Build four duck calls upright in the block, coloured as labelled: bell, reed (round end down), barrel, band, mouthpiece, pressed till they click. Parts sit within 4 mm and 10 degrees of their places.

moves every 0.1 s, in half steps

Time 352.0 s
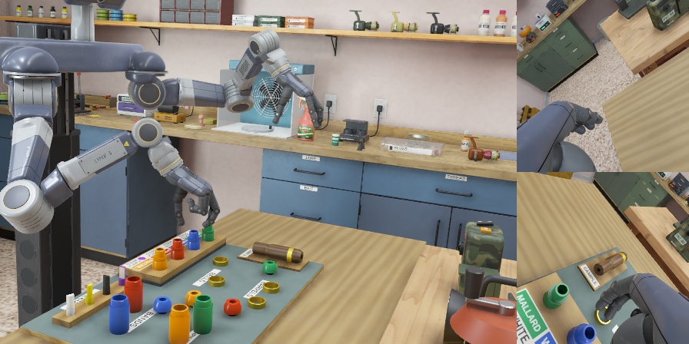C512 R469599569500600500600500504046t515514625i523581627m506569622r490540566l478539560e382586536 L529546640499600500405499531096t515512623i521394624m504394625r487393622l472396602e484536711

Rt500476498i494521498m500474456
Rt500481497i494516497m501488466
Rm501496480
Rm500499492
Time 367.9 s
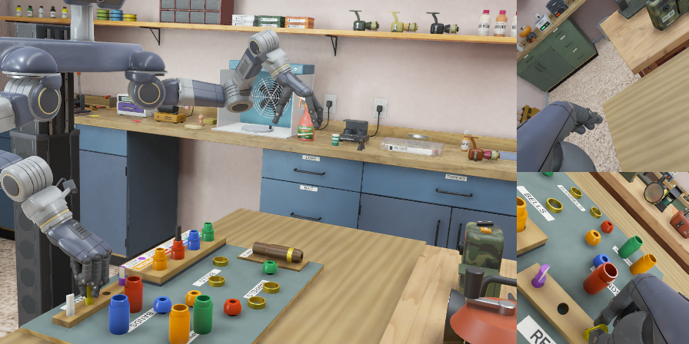C512 R430612494500600500598500482000t515536625i516554626m507544574r490541566l479540559e332554524 L529546640499600500405499531096t515512623i521394624m504394625r487393622l472396602e484536711

Rt502516494i503486494
Ri502488495m500500497r500500497
Rt502516494i501490495m500500497r500500497l501500498
Ri501490495m500500497r500500497l501501498
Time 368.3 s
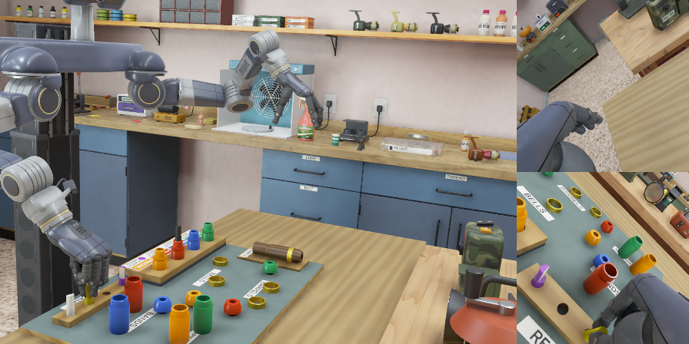C512 R430612494500600500598500482000t515535625i517551625m507544570r490541563l479540556e332554524 L529546640499600500405499531096t515512623i521394624m504394625r487393622l472396602e484536711

Rt502514495i501492496m500500497r500500497l501501498
R499496502t501508498i500498499m500500497r500500497l500500498
R499480502m500500497l500500498
R501462506t502510497m500500497r500501498
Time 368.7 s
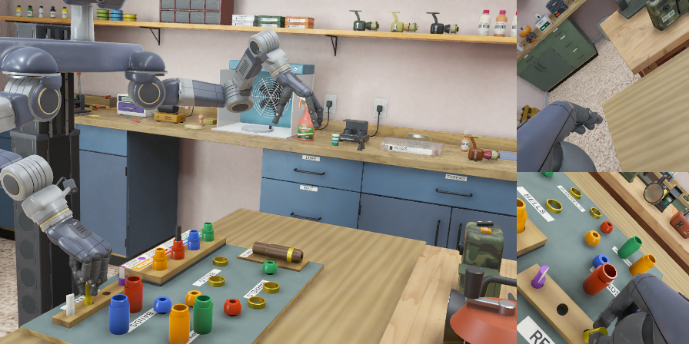C512 R430610494500600500598500482000t515534625i517551625m507544567r490540559l479540554e332553524 L529546639499600500405499531096t515512623i521394624m504394625r487393622l472396602e484536711

R510448524499498502500m500501498l500501499
R523442547e510460485
R536446571501498503500e521454480
R545454587e529460479
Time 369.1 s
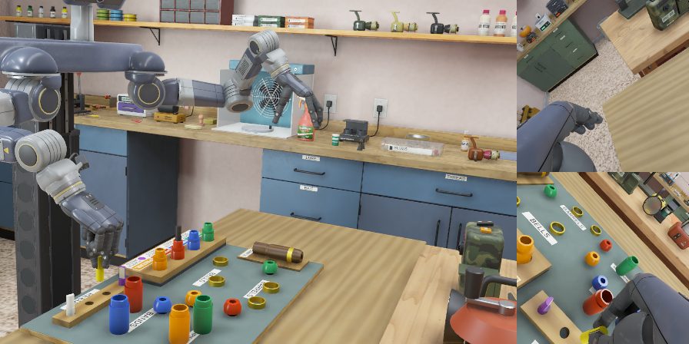C512 R435599503499600500599501483000t515535625i517552626m507545565r490541558l479541553e333545522 L529545639499600500405499531096t515512623i521394624m504394625r487393622l472396602e484536711

R549460592e539466478
R548464593502500501500t502512496i501496498r499501499
R548466593502498501500t502513496i501495498l500500499
R548466593502498501500t502514496i501494497m500500499r499501498e564472478
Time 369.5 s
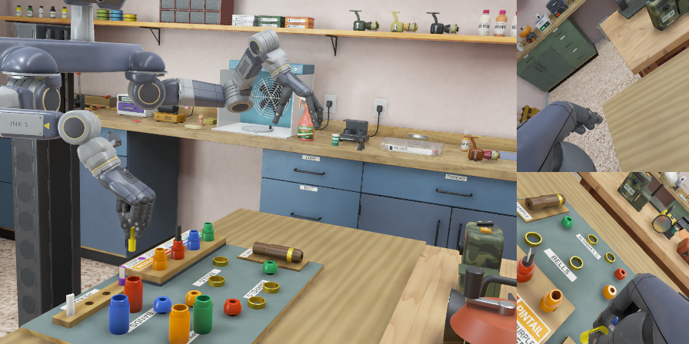C512 R446591523498600501599502484000t515535625i517552626m507545565r490542558l479541552e343539517 L529546640499600500405499531096t515512623i521394624m504394625r487393622l472396602e484536711

R549466594i501494497e575466479
R549468594502500501500i501494497r500501499l500501499
R548472596502498504500t502515495i501494497m500500499
R550476597i501493497e601478494
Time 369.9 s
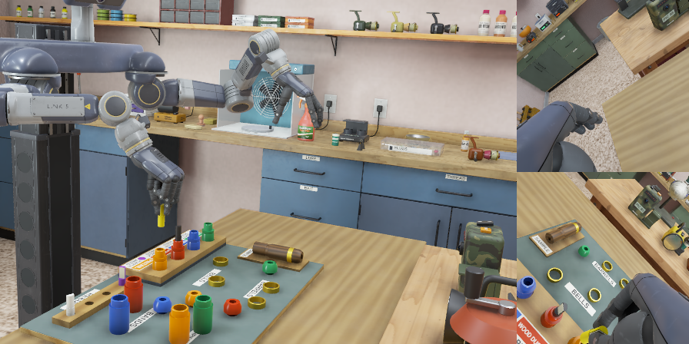C512 R457584544496600502599504485000t515535625i517552626m507545563r490543556l478542551e361532513 L529546640499600500405499531096t515512623i521394624m504394625r487393622l472396602e484536711

R550490597i501493497e609480504
R548502593502500501500t503514495i502493496e606488512
R541524579502498501500
R530544562
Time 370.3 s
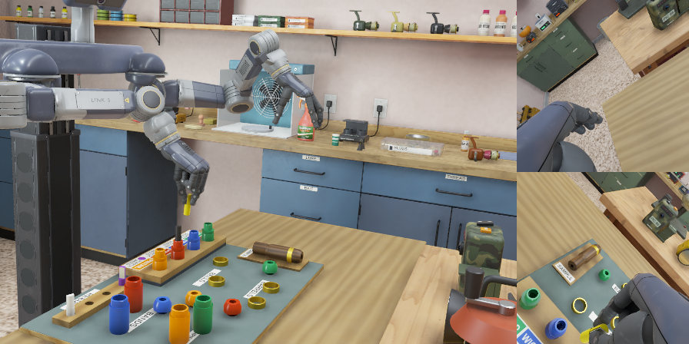C512 R467585564494600502599506486000t516537624i517554626m507545563r490543556l478542551e383530515 L529546640499600500405499531096t515512623i521394624m504394625r487393622l472396602e484536711

R517548536i501489496
R506542516502500501500
R499524504
hold
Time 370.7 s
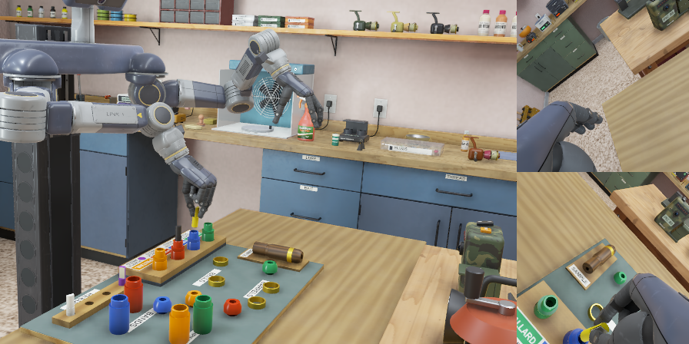C512 R470594569494600503599507487000t516538624i516555626m507545563r490543556l478542551e389535517 L529546640499600500405499531096t515512623i521394624m504394625r487393622l472396602e484536711

hold
hold
R498496499509500504500i502487495
R499494497519500508500
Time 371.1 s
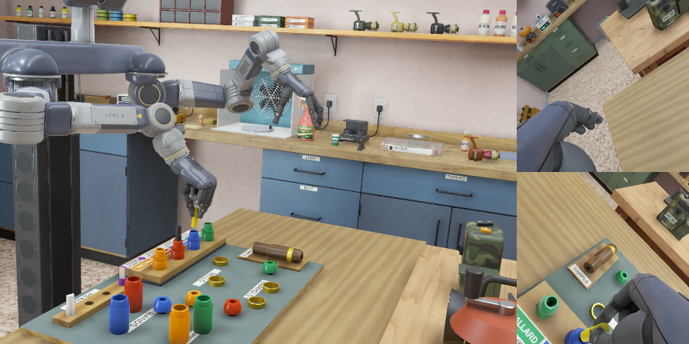C512 R470593569491599507599510487000t516538624i516555626m507545563r490543556l478542551e388536516 L529546640499600500405499531096t515512623i521394624m504394625r487393622l472396602e484536711

R499494497525500510500
R498498499528500512500
R499502497526502511500
R500506493523502509500
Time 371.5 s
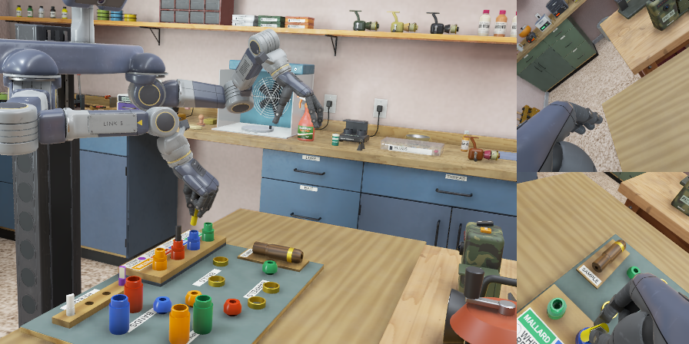C512 R470593569484595527597520489000t516538624i516555626m507545563r490543556l478542551e385541516 L529546640499600500405499531096t515512623i521394624m504394625r487393622l472396602e484536711

R501504496514500505500
R498500499
hold
hold
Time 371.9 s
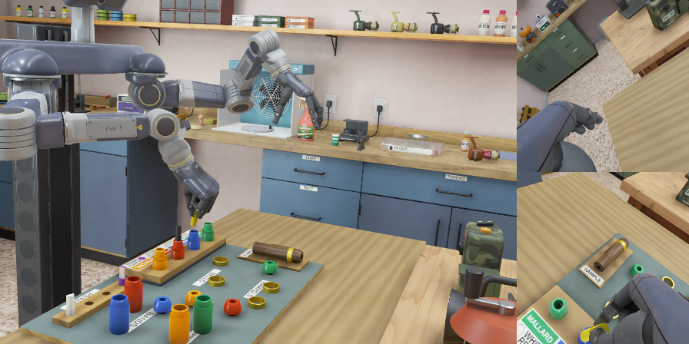C512 R470594568482594530597522490000t516538624i516555626m507545563r490543556l478542551e385543516 L529546640499600500405499531096t515512623i521394624m504394625r487393622l472396602e484536711

R499496502505500506500t501511496
R498494503513500513500
R499500502516498516500e520502506
R500506500514498515500
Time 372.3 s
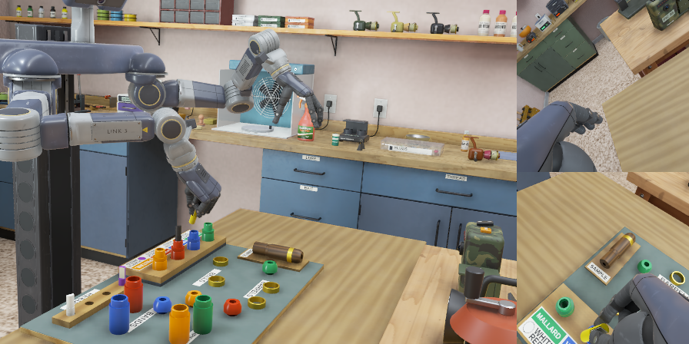C512 R470594569473588539595532493000t516537624i516554626m507545563r490543556l478542551e387543516 L529546640499600500405499531096t515512623i521394624m504394625r487393622l472396602e484536711

R498506499508500510500
hold
hold
R497500501501500498500
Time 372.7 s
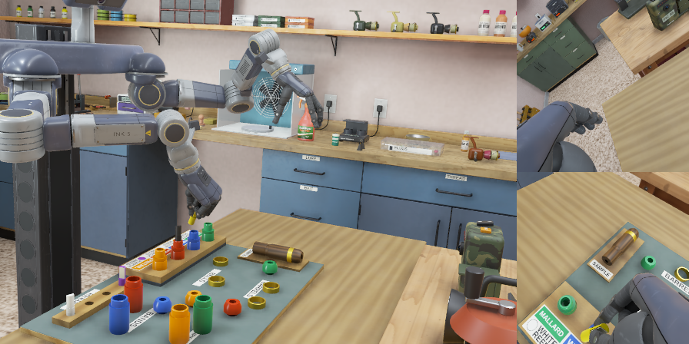C512 R470594569471587541594535494000t516537624i516554626m507545563r490543556l478542551e388544517 L529546640499600500405499531096t515512623i521394624m504394625r487393622l472396602e484536711

R497502501
R497506501501500498500
R497512501
R498514499
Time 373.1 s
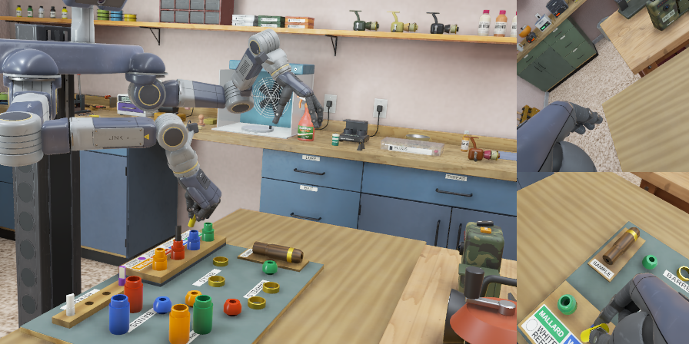C512 R469596569471586541594534494000t516537624i516554626m507545563r490543556l478542551e387546517 L529546640499600500405499531096t515512623i521394624m504394625r487393622l472396602e484536711

R500512500
R499504502
R497496501
hold
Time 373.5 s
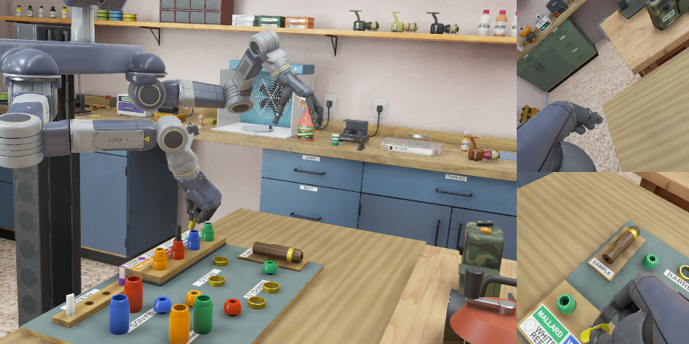C512 R470597569471586541594534494000t516537624i516554626m507545563r490543556l478542551e387546517 L529546640499600500405499531096t515512623i521394624m504394625r487393622l472396602e484536711

hold
hold
R499488502
R499480502
hold
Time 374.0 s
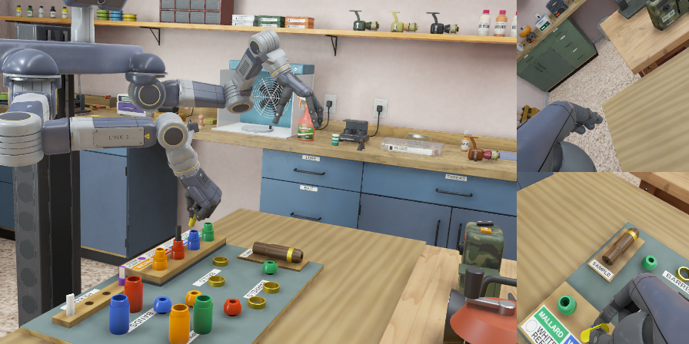C512 R470595569471586541594534494000t516537624i516554626m507545563r490543556l478542551e387545517 L529546640499600500405499531096t515512623i521394624m504394625r487393622l472396602e484536711

R497496501
R497498501
hold
R497498501502500501500
R499494502511496502500
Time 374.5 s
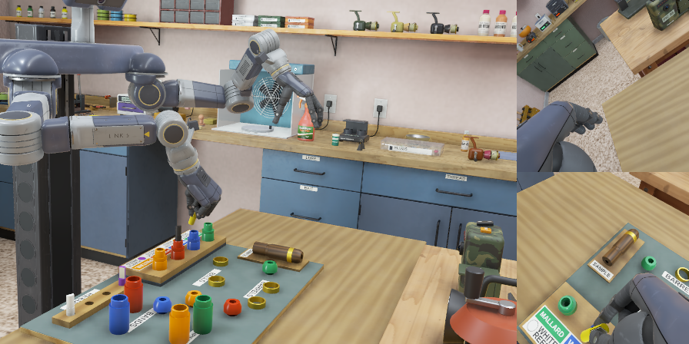C512 R469594569471586542594534494000t516537624i516554626m507545563r490543556l478542551e387545517 L529546640499600500405499531096t515512623i521394624m504394625r487393622l472396602e484536711

R499492502520492502500
R500500500523492501500
R499506497522494503500
R498504499513496502500
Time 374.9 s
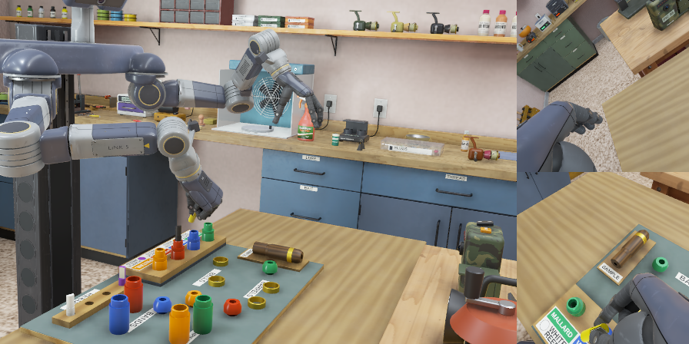C512 R470594569467578553593536505000t516537624i516554626m507545563r490543556l478542551e387552518 L529546640499600500405499531096t515512623i521394624m504394625r487393622l472396602e484536711

hold
Rt500511497
hold
hold
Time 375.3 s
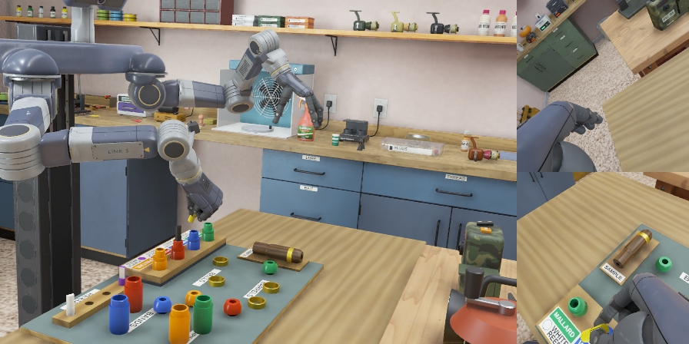C512 R470594569466577554593536506000t515537624i516554626m507545563r490543556l478542551e387552518 L529546640499600500405499531096t515512623i521394624m504394625r487393622l472396602e484536711

R500500500502500497500
R499500502505500496500
R497504501504500498500
R497508501
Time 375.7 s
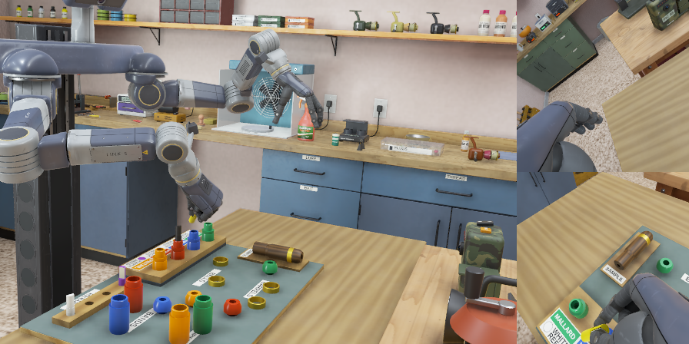C512 R470594570468576556594534507000t515537624i516554626m507545563r490543556l478542551e386554518 L529546640499600500405499531096t515512623i521394624m504394625r487393622l472396602e484536711

R497510501e500500500
R497510501
R498510499
R499510502
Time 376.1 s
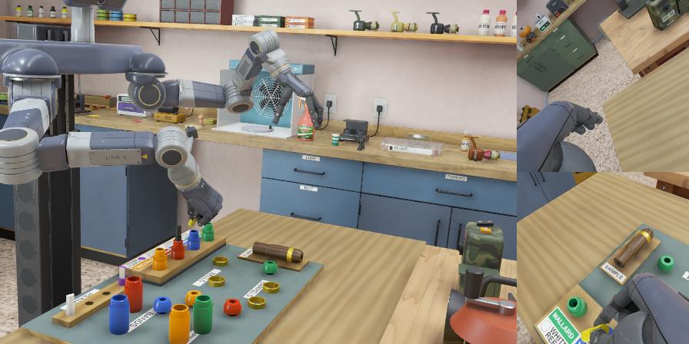C512 R470597569468576556594534507000t515537624i516554626m507545563r490543556l478542551e386555518 L529546640499600500405499531096t515512623i521394624m504394625r487393622l472396602e484536711

R499502502
R497496501
hold
hold
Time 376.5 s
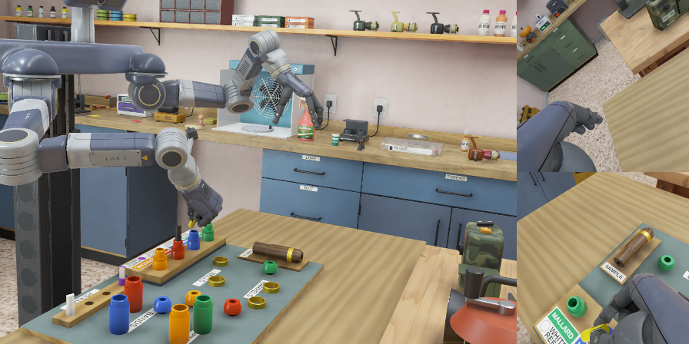C512 R470597569468576556594534507000t515537624i516554626m507545563r490543556l478542551e386555518 L529546640499600500405499531096t515512623i521394624m504394625r487393622l472396602e484536711

hold
R499488502
R499480502t502511496
R497486501
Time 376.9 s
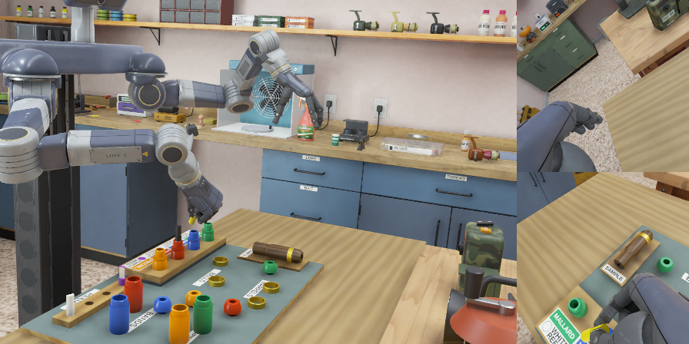C512 R470595570468576556594534507000t515538624i516554626m507545563r490543556l478542551e386554518 L529546640499600500405499531096t515512623i521394624m504394625r487393622l472396602e484536711

R497494501
hold
hold
R501494503492494502500
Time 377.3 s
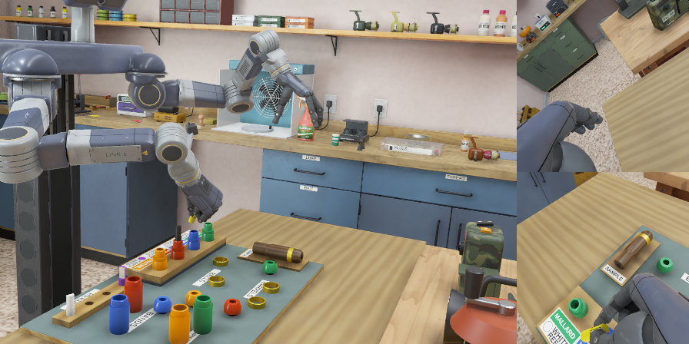C512 R470594569467577555594535507000t515537624i516554626m507545563r490543556l478542551e386554518 L529546640499600500405499531096t515512623i521394624m504394625r487393622l472396602e484536711

R501490506483488503500
R501496506481484504500
R499504504481484504500
hold
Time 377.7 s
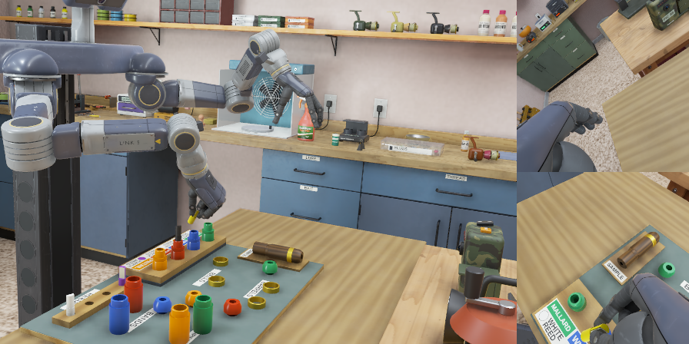C512 R470594570460582540591538513000t515537624i516554626m507545563r490543556l478542551e392548519 L529546640499600500405499531096t515512623i521394624m504394625r487393622l472396602e484536711

R498500499496498499500
hold
R497500501500500500500
R497498501
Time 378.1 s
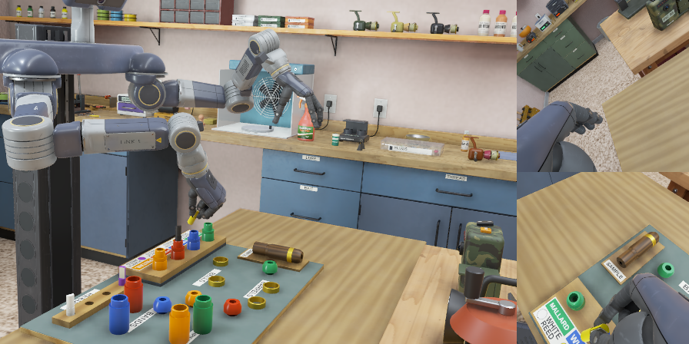C512 R470594570460583540591538512000t515537624i516554626m507545563r490543556l478542551e393548519 L529546640499600500405499531096t515512623i521394624m504394625r487393622l472396602e484536711

R495494494499500497500e495492497
R492492487497500493500
R489498488498500492500
R491502492498500492500
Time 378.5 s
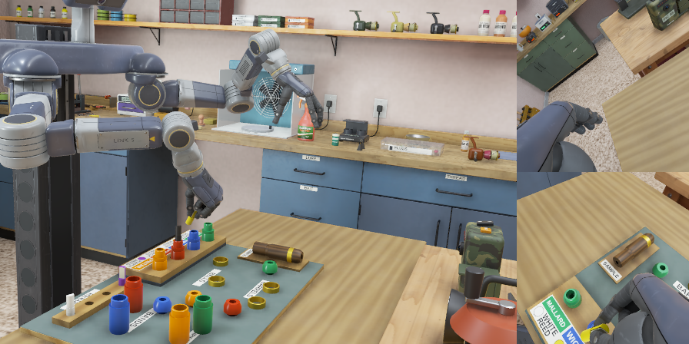C512 R469594567464585539593534512000t515537624i516554626m507545563r490543556l478542551e389547518 L529546640499600500405499531096t515512623i521394624m504394625r487393622l472396602e484536711

R495504497
hold
R497500501
hold
R497498501
hold
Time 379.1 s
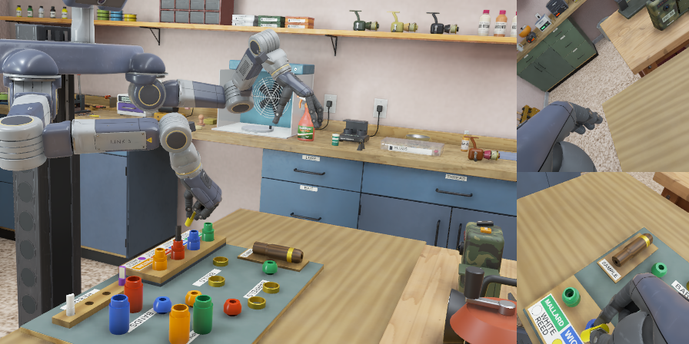C512 R468594567465585538594533512000t515537624i516554626m507545563r490543556l478542551e388548517 L529546640499600500405499531096t515512623i521394624m504394625r487393622l472396602e484536711

R500500500501500503500
R503502499502500508500
R503506499
R500510500501500503500
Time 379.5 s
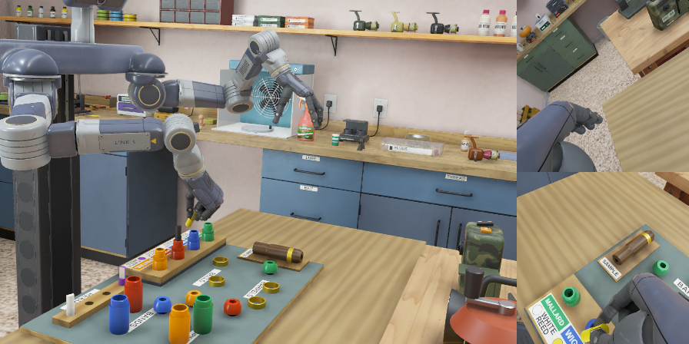C512 R469595567461584539592537512000t515537624i516554626m507545563r490543556l478542551e390548518 L529546640499600500405499531096t515512623i521394624m504394625r487393622l472396602e484536711

R497512501
R497512501
R497508501
R497500501
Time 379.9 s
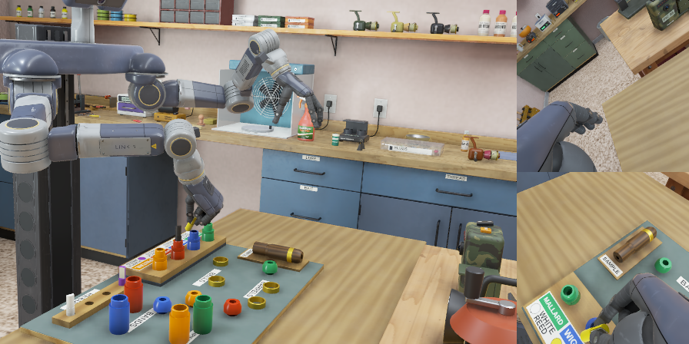C512 R469598567461583539592537512000t515537624i516554626m507545563r490543556l478542551e390549518 L529546640499600500405499531096t515512623i521394624m504394625r487393622l472396602e484536711

hold
R498496499
hold
hold
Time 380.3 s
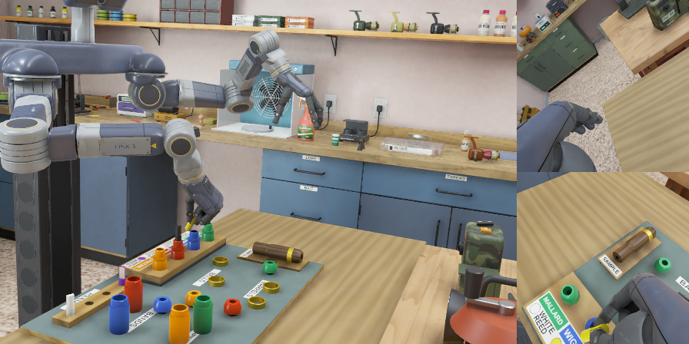C512 R469597567461583539592537512000t515537624i516554626m507545563r490543556l478542551e390549518 L529546640499600500405499531096t515512623i521394624m504394625r487393622l472396602e484536711

hold
R499490502
R499482502
R497484501
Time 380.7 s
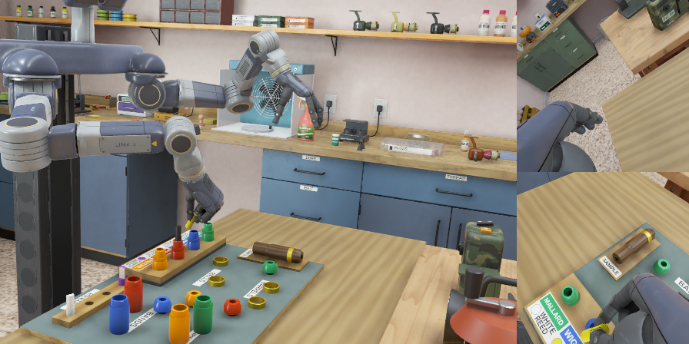C512 R469596567461583539592537512000t515537624i516554626m507545563r490543556l478542551e390548518 L529546640499600500405499531096t515512623i521394624m504394625r487393622l472396602e484536711

hold
hold
hold
R502494501497500498500
R504490501493500493500
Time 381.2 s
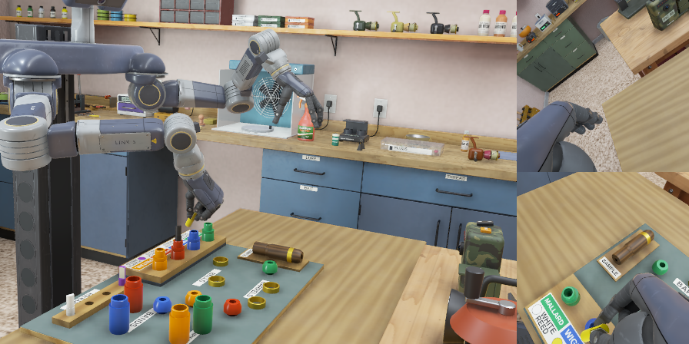C512 R469595567461584539592537512000t515537624i516554626m507545563r490543556l478542551e390547518 L529546640499600500405499531096t515512623i521394624m504394625r487393622l472396602e484536711

R503496499492500490500e495488497
R501504498493500493500
R500504500496500495500
R499500502
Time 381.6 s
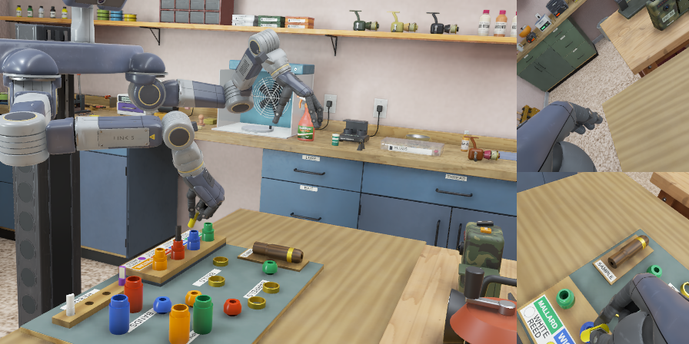C512 R470595566466588534594532510000t515537624i516554626m507545563r490543556l478542551e389546517 L529546640499600500405499531096t515512623i521394624m504394625r487393622l472396602e484536711

hold
R497498501
hold
R498494503
R497492508
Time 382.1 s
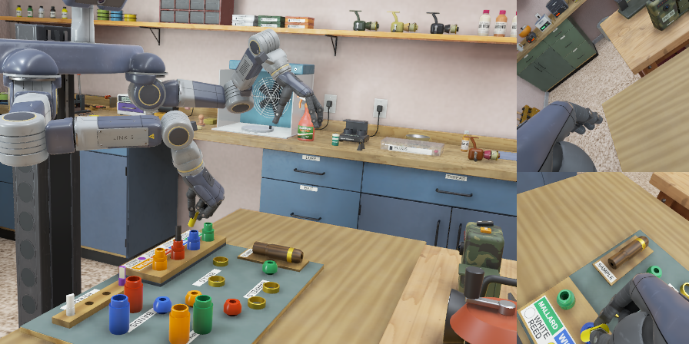C512 R470594567467588534594532510000t515537624i516554626m507545563r490543556l478542551e389546517 L529546640499600500405499531096t515512623i521394624m504394625r487393622l472396602e484536711

R498498513
R497504515t503511497
R497504512
hold
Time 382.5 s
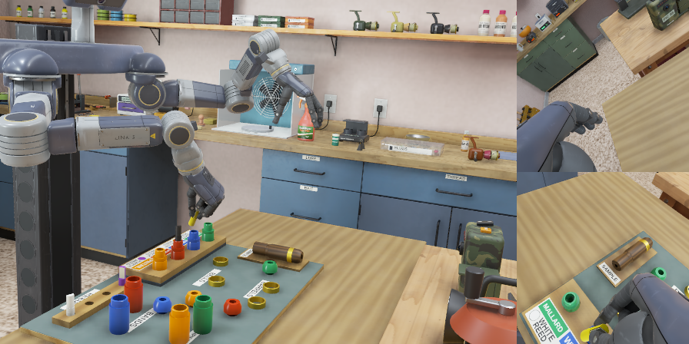C512 R470595569467588534594532510000t516537624i516554626m507545563r490543556l478542551e390546518 L529546640499600500405499531096t515512623i521394624m504394625r487393622l472396602e484536711

hold
hold
R499500502502500504500
R499500502504500508500
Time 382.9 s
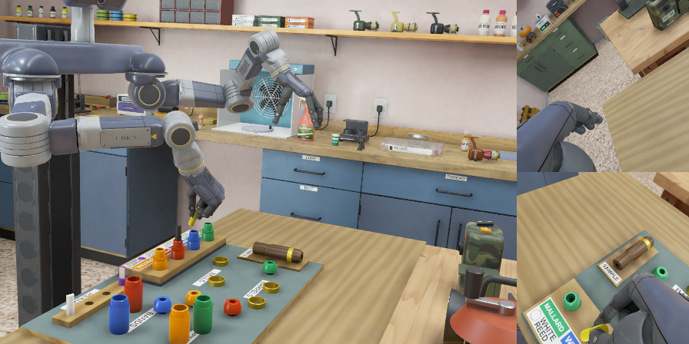C512 R470595569465587535594534511000t516537624i516554626m507545563r490543556l478542551e390546518 L529546640499600500405499531096t515512623i521394624m504394625r487393622l472396602e484536711

R499504502504500505500
R497508501
R497510501
R498510499
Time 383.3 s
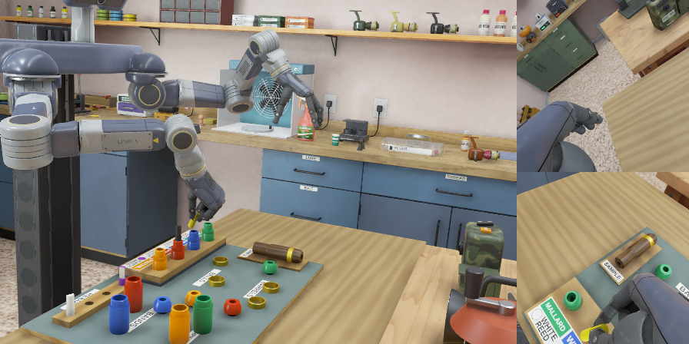C512 R470597570464586536593535511000t516537624i516554626m507545563r490543556l478542551e391547518 L529546640499600500405499531096t515512623i521394624m504394625r487393622l472396602e484536711

R498510499
R497510501
R497504501
R497496501
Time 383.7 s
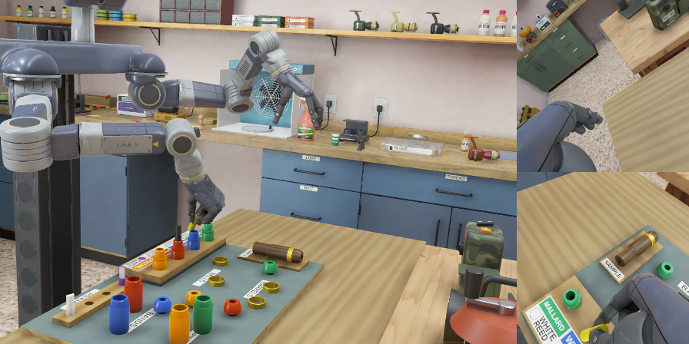C512 R470598569463586537593535511000t516537624i516554626m507545563r490543556l478542551e391548518 L529546640499600500405499531096t515512623i521394624m504394625r487393622l472396602e484536711

R497494501500500500500
hold
hold
R500488500
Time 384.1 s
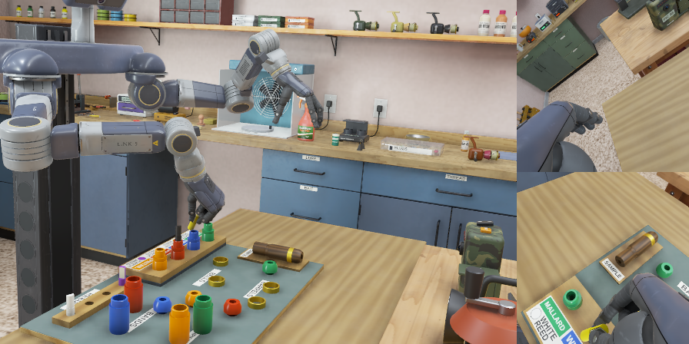C512 R470597569463586537593535511000t516537624i516554626m507545563r490543556l478542551e391548518 L529546640499600500405499531096t515512623i521394624m504394625r487393622l472396602e484536711

R499480502t501511496
R497486501
hold
hold
hold
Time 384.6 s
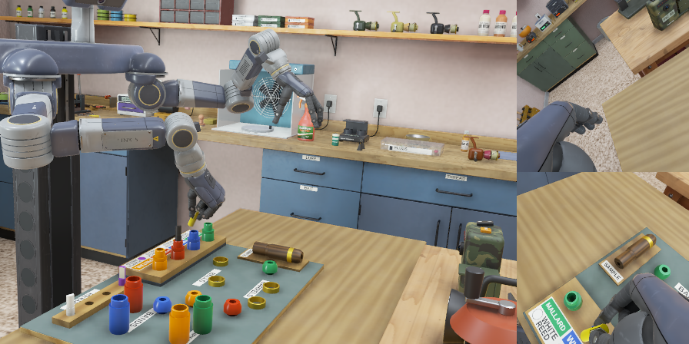C512 R470595569463586536593535511000t516537624i516554626m507545563r490543556l478542551e391547518 L529546640499600500405499531096t515512623i521394624m504394625r487393622l472396602e484536711

R496492502490498490500e492484494
R495486504479496478500e482478490
R494482501475494473500e478478490
R495484497476494474500e481478492
